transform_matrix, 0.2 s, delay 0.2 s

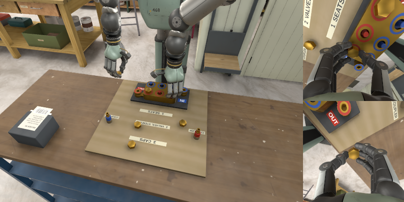R 386 -185 121, 4 -2 -100, 90 -43 5, 22, tips 0 -20 145, 23 12 145, 0 20 147, -23 13 145. L 419 77 75, 0 -1 -100, -90 -44 1, 25, tips 0 21 145, 23 -13 145, 0 -22 147, -23 -13 145. Base. Camera 1013 140 618, -68 -18 -71, -24 97 -2
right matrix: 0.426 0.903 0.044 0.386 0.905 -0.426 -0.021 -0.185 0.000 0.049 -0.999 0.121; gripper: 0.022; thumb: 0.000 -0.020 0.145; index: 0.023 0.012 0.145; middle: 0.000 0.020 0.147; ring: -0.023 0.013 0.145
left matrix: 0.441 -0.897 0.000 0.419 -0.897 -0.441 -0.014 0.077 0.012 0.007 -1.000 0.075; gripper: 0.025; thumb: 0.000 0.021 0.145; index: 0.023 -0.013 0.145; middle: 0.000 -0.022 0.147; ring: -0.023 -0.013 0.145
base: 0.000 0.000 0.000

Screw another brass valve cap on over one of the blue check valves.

right matrix: 0.427 0.903 0.044 0.386 0.904 -0.426 -0.021 -0.185 0.000 0.049 -0.999 0.121; gripper: 0.007; thumb: 0.000 -0.014 0.143; index: 0.023 0.013 0.145; middle: 0.000 0.009 0.144
left matrix: 0.446 -0.895 0.001 0.420 -0.895 -0.446 -0.013 0.078 0.012 0.005 -1.000 0.075; gripper: 0.035; thumb: 0.000 0.027 0.145; index: 0.023 -0.022 0.146; middle: 0.000 -0.027 0.147; ring: -0.023 -0.022 0.146
